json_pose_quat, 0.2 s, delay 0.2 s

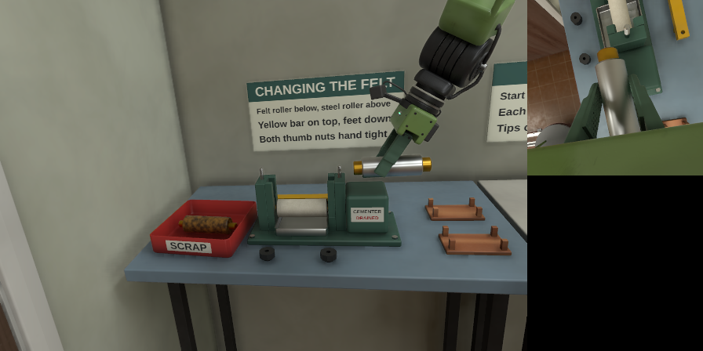R 851 18 150, 27 45 -85, 86 -51 0, 39. Base. Camera 246 452 411, 90 -30 -33, -34 -93 -9
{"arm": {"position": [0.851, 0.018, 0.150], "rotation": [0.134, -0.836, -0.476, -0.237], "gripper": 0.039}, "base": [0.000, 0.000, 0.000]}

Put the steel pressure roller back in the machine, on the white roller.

{"arm": {"position": [0.907, 0.083, 0.186], "rotation": [0.134, -0.837, -0.476, -0.235], "gripper": 0.022}}
